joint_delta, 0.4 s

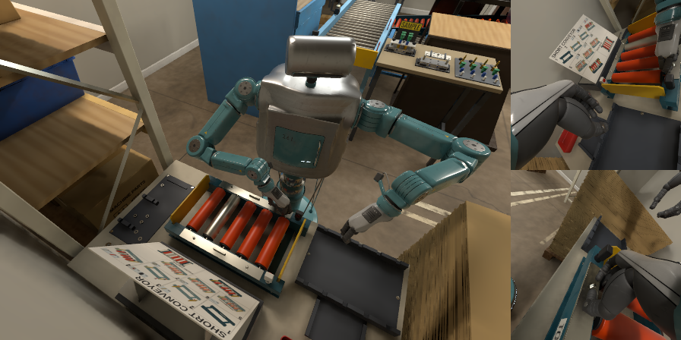R joints 55 32 -72 122 50 -65 11, 363 -6 75, 0 1 -100, 34 94 1, 11, tips 18 28 107, 18 66 107, 7 43 74. L joints 102 68 -87 115 93 -58 2, 479 241 247, 0 -1 -100, -71 70 -1, 20, tips 15 -29 125, 21 -64 125, 4 -64 125. Torso joints 305. Base. Camera 897 58 941, -62 -20 -76, -31 95 1

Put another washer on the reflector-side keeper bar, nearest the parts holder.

R524584564540555481525501t500499501i500500500m500500500 Lt500500500i500500500m500500500 B500500500
